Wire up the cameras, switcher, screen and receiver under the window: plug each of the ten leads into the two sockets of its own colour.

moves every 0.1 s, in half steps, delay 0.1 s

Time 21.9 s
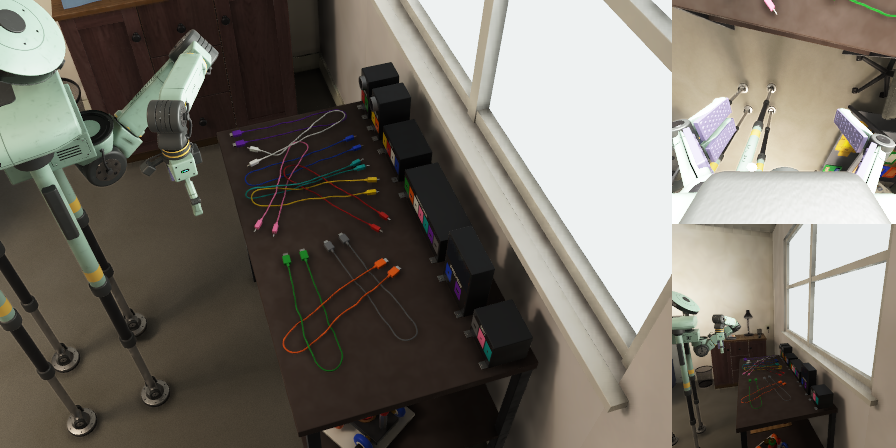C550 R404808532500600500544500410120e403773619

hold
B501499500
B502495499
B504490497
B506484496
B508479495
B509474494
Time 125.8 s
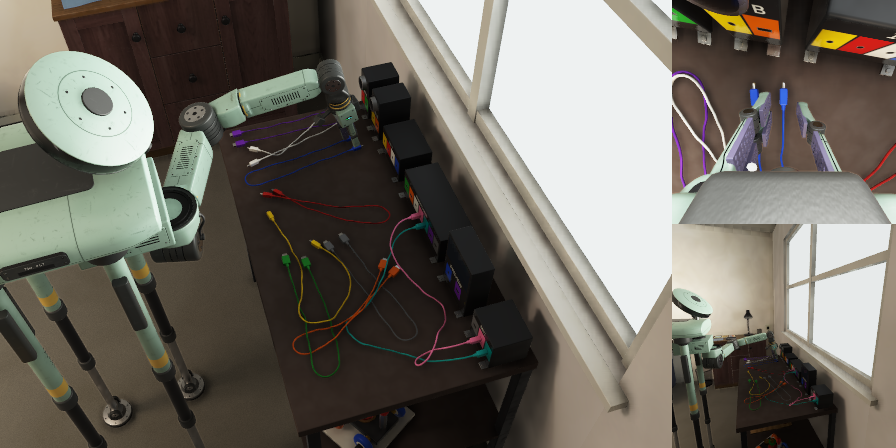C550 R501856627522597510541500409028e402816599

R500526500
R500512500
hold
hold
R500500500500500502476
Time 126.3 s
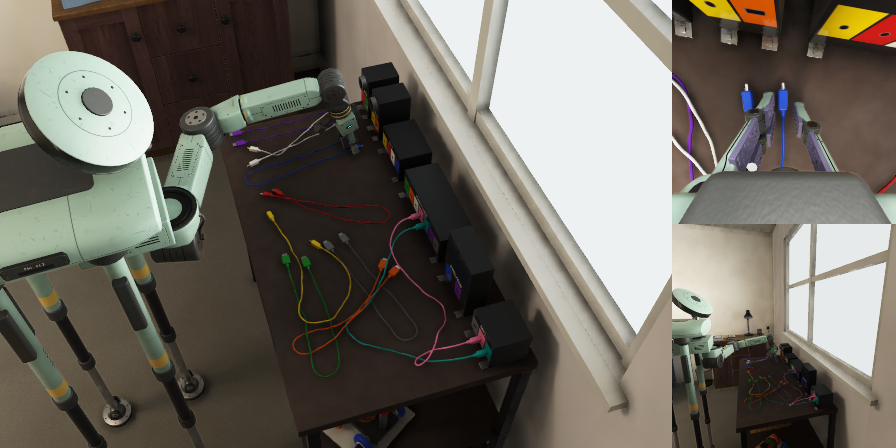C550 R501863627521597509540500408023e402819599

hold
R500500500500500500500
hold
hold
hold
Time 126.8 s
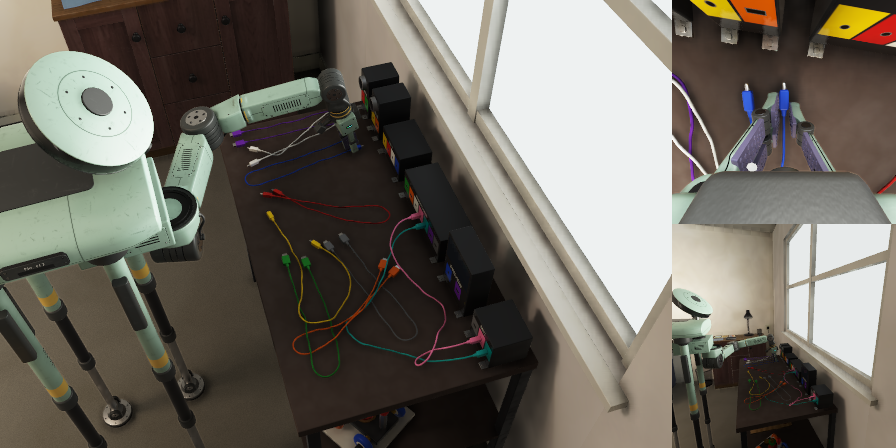C550 R501863627521597509540500408012e402819599

hold
hold
hold
hold
R500480500
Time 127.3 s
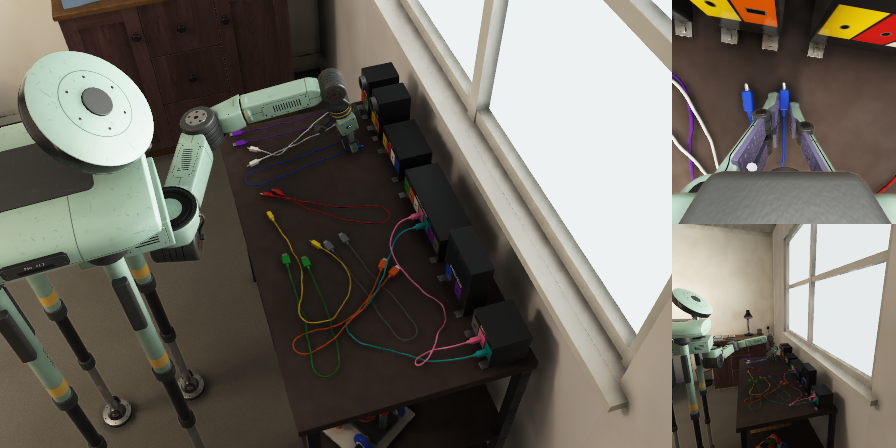C550 R501863627521597509540500408011e402819599

R500454496
R501428474
R500416448
R501432414500502500500e498472498
R500464390
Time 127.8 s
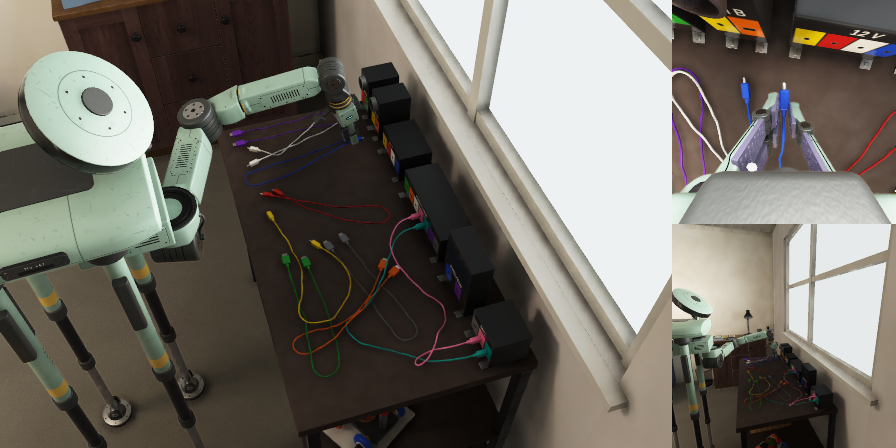C550 R501848620521597510540500408011e402812599

R501490376498504502500
R501498374498506502500
R503502372
R507502372498504502500
R513502375498504502500
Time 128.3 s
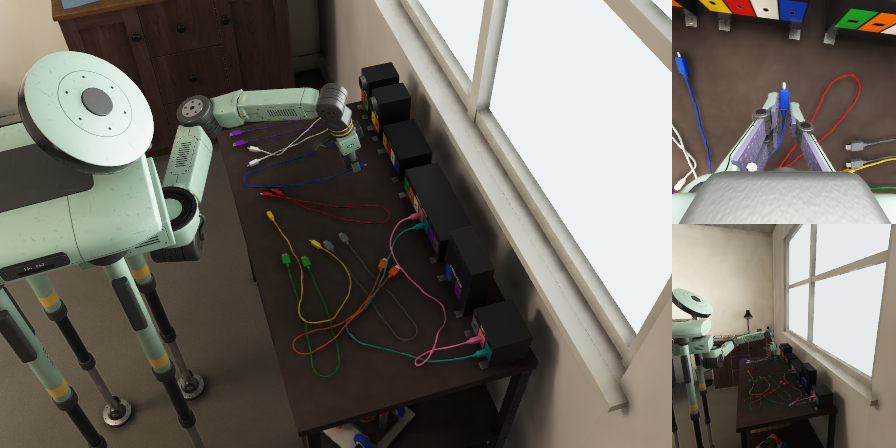C550 R502845587521597509537501407011e403809599

R519502373498506500500
R527502373498506500500
R533502379
R541502378498504500500e591492474
R546502386498504500500
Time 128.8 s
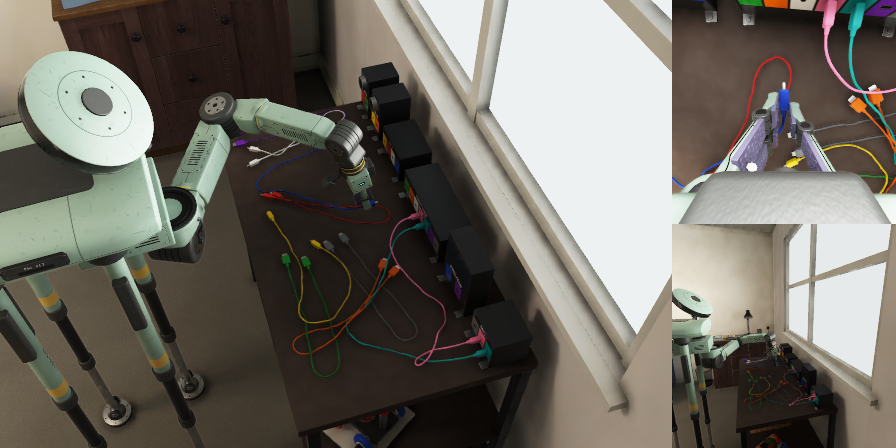C550 R509845554520598508534501406011e418805596

R554502386498504500500
R558500390500504500500
R562500392500506500500
R566502393
R570504395498504498500
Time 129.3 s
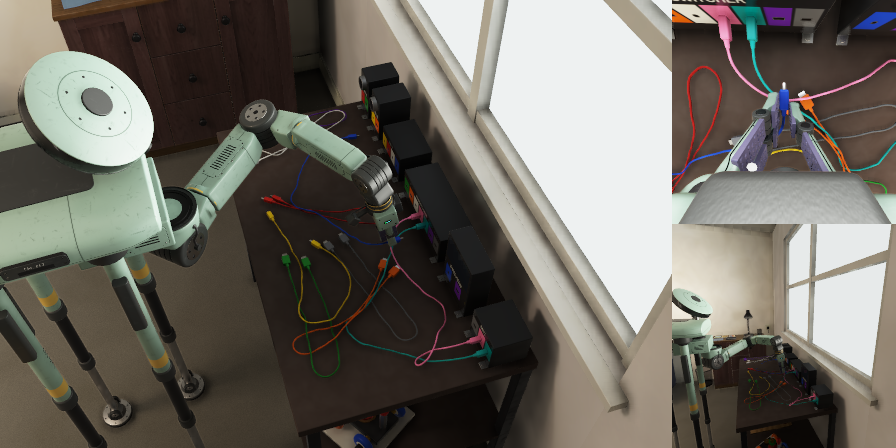C550 R524846524520598507529501404011e445801583

R572508403
R575520425
R574530449
R557530480
R534522501
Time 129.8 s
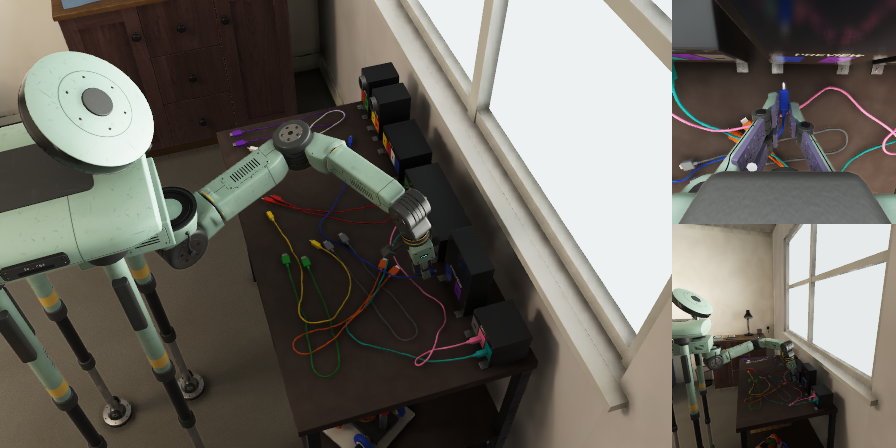C550 R543851504520598506528500404011e466801564

R516514507
hold
hold
hold
hold
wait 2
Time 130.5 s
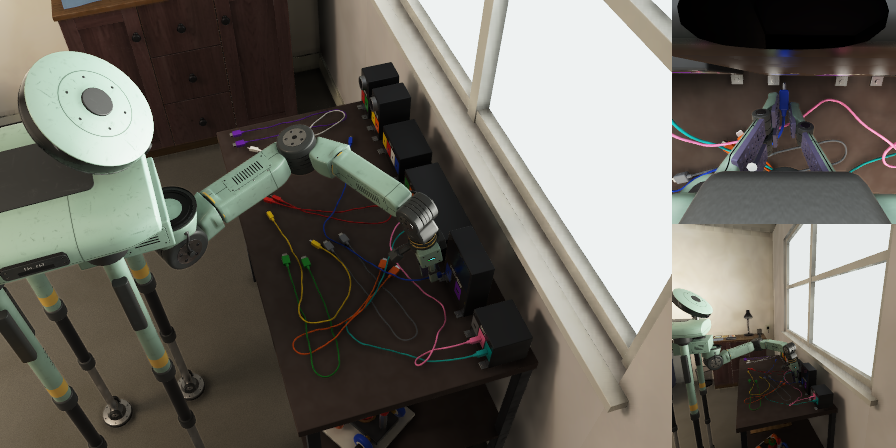C550 R546853504521598506528500404011e468803562

R500498500
hold
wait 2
R506500502
R512498504
R516500505
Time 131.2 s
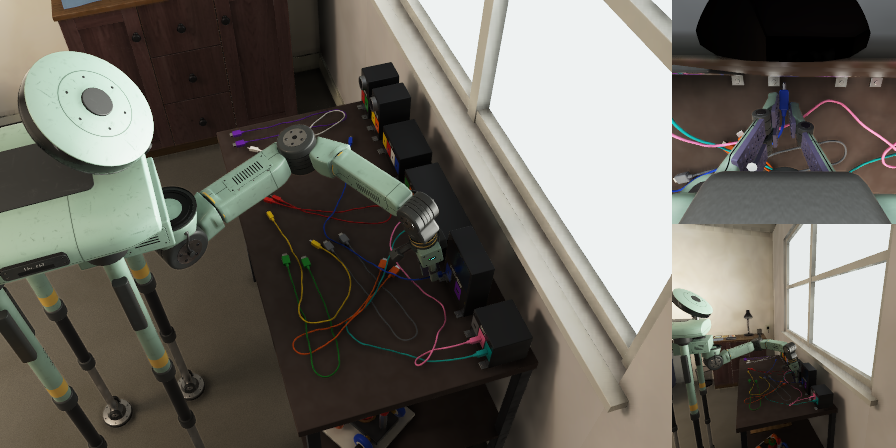C550 R547853505521598506528500404011e468803562

R516500505
R514500505502500498500
R516502505502500496500
R520502507502502492500
R522504507504502488500
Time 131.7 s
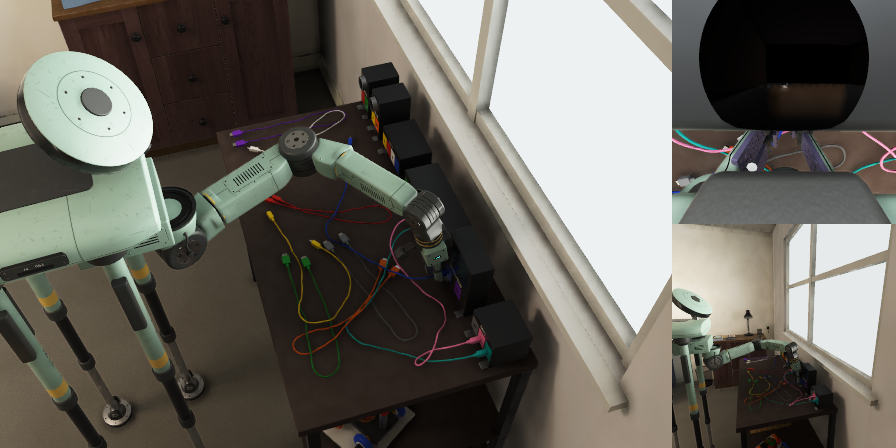C550 R550853505520598506528500404011e470803560

R524504507502498492500
R522502507500496498500
R518502507500500496500
R516504507502504490500
R516504507502502490500
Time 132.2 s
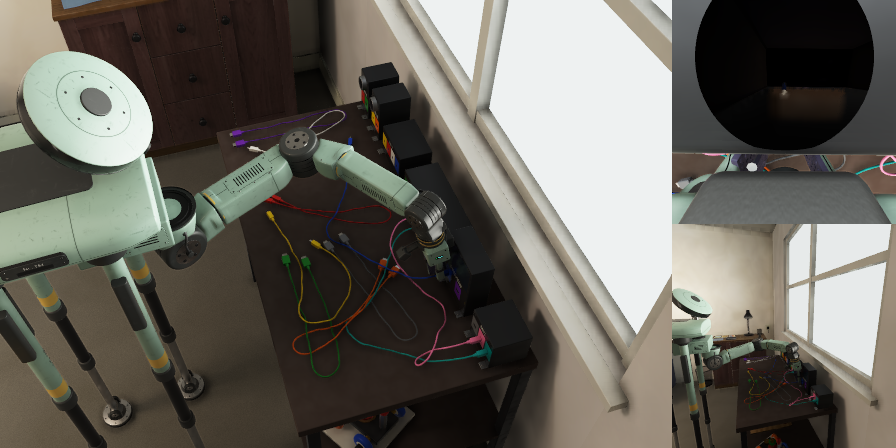C550 R551853506521598506528500404011e470803560

R518502505502498494500
hold
hold
R506502504500500496500
R498500500500500498500
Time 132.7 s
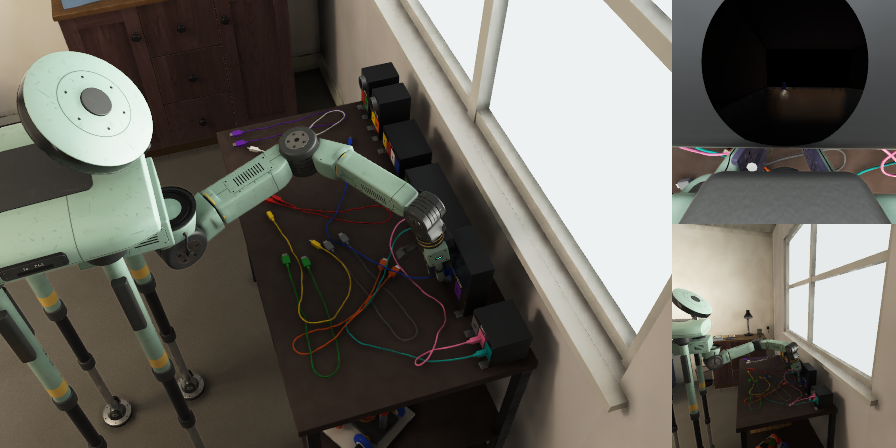C550 R551853505521597507528501404011e470803560

R496500500
hold
hold
R500500500
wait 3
R498500500500500500510
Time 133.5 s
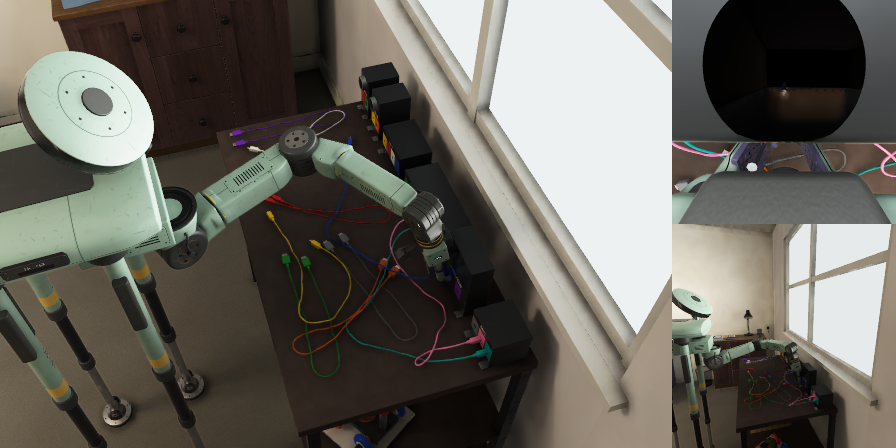C550 R551853506522597507528500404011e469803560

R498500500500500500506
hold
hold
R500496500
R498490498
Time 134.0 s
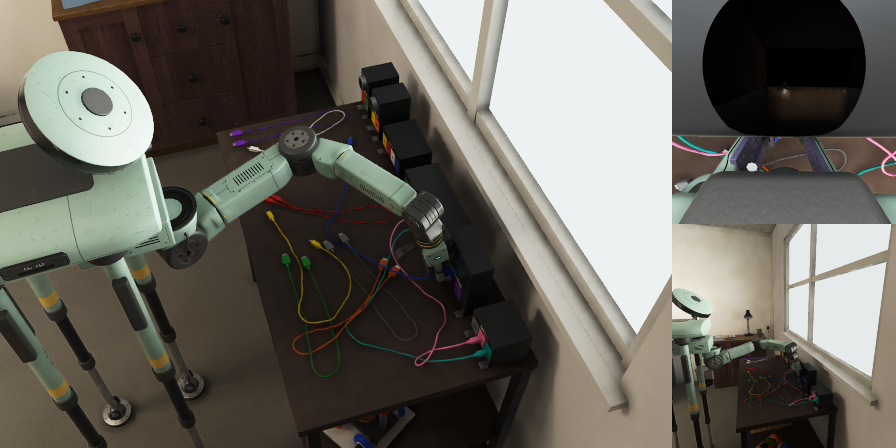C550 R550853505522597507528500404017e469803561

R490478508500500502500
R475460533500498502500
R462454564500494500500
R455470590500486500500
R454492606500478500526
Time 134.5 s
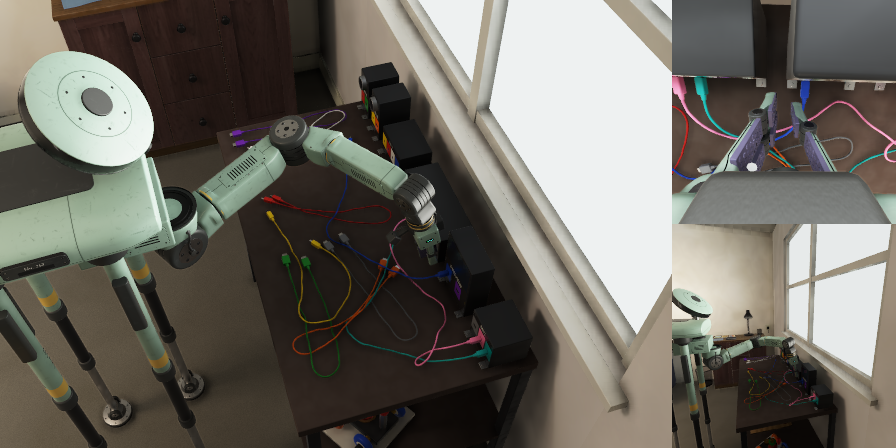C550 R544844515522597508531500405017e464799566

R456500612500470500500
R454500612500464500500
R456500606500464500500
R458500610502462500500
R460500608502464500500e439504538
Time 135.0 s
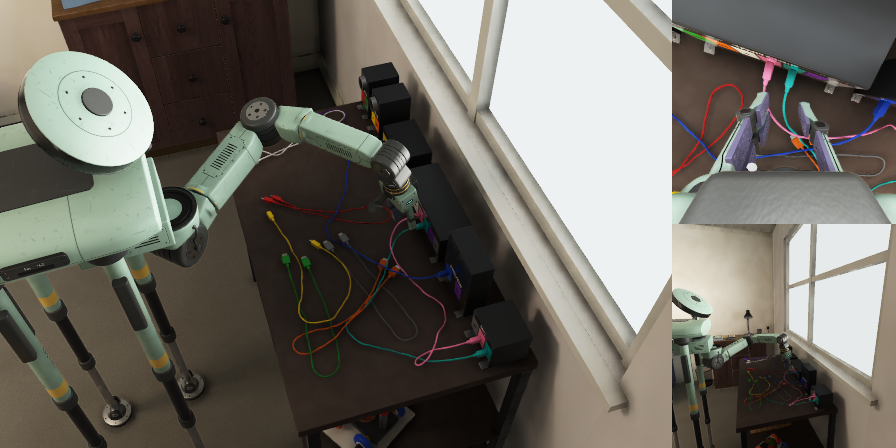C550 R532844544520597513557500418042e446798582

R458500610500464500500
R458500612500462500500
R458500612502462500500
R458500612502464500500
R460500610502464500500
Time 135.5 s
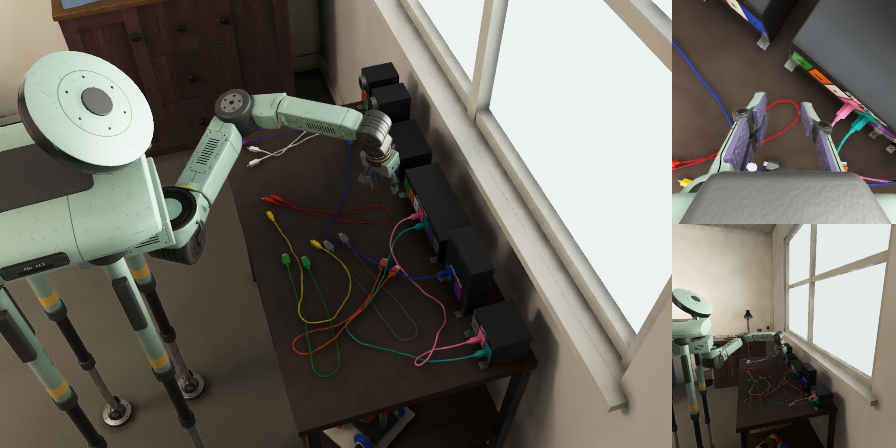C550 R521844573514597520581500442043e429798591

R460500616502462500500
R460500612502464500500
R460500612502464500500
R460500614502464500500
R460500614500466500500
